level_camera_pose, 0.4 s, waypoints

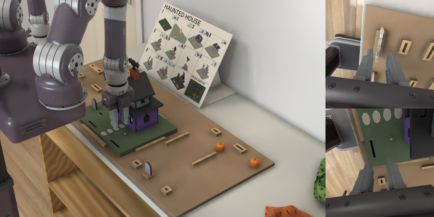R -159 988 1464, -1 100 1, 80 0 60, 28. L -477 1012 1875, 0 100 0, 80 0 59, 28. Base. Camera 1107, -1 54 84, 100 2 0
R460747616499600501580500560028 L381753719500600500580500559028 B500500500

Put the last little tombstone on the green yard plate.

R482751581500600500580500560028
